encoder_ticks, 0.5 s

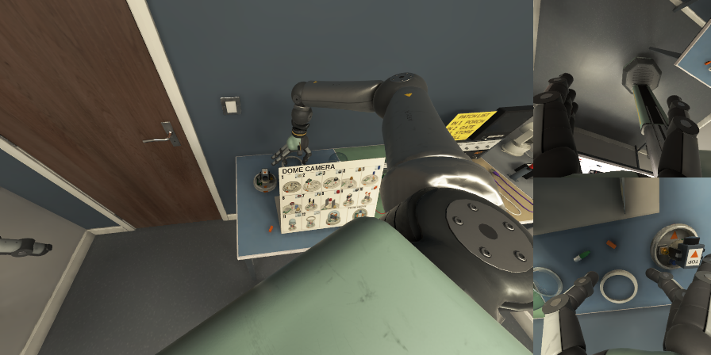R joints 94 54 -114 74 -74 12 48, 543 -451 153, -9 4 -100, 48 88 0, 67, tips 0 -43 145, 23 103 129, 0 41 146, -23 101 131. L joints 162 53 -133 128 -84 42 -119, 381 300 467, 0 0 -100, 0 -100 0, 126, tips 0 76 145, 23 -74 147, 0 -74 147, -23 -74 147. Torso joints 857. Base. Camera 120 -40 755, 53 -32 -78, -52 -86 0
3116,2664,752,2886,1204,2183,2597,67,0,-43,145,23,103,129,0,41,146,-23,101,131,3896,2651,534,3505,1093,2524,698,126,0,76,145,23,-74,147,0,-74,147,-23,-74,147,857,0,0,2048

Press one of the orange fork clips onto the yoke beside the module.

3002,2732,819,2823,1262,2186,2938,67,0,-43,144,23,103,129,0,41,146,-23,104,128,3894,2649,534,3502,1094,2523,696,126,0,76,145,23,-74,147,0,-74,147,-23,-74,147,856,0,0,2048
